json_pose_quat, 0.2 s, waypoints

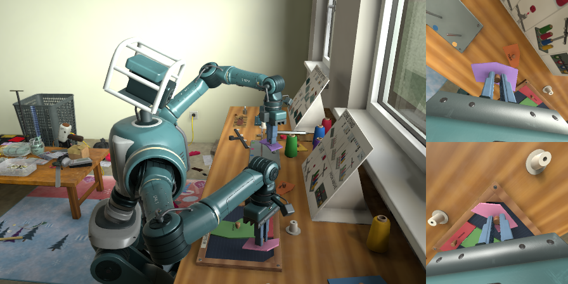R 325 -376 67, 1 0 -100, -73 -68 -1, 13. L 480 47 182, 0 0 -100, 27 -96 0, 13. Base. Camera 87 -1154 676, 13 92 -37, 99 -15 -2
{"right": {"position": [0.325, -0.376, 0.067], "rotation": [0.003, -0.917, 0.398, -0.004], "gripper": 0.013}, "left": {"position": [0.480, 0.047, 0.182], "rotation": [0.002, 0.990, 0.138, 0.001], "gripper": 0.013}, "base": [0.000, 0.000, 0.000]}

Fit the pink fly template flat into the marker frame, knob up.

{"right": {"position": [0.314, -0.376, 0.058], "rotation": [0.001, -0.930, 0.367, 0.002], "gripper": 0.000}, "left": {"gripper": 0.000}}
